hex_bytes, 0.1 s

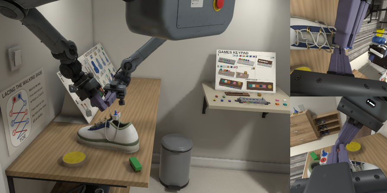R -149 456 1094, -24 20 -95, -97 0 25, 7. L -163 464 1057, 62 78 -6, 74 -60 -31, 2. Base. Camera 648, 1 36 93, 100 -3 0

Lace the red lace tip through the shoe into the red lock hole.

800800800800800800FFF800800800800800800D13800800800
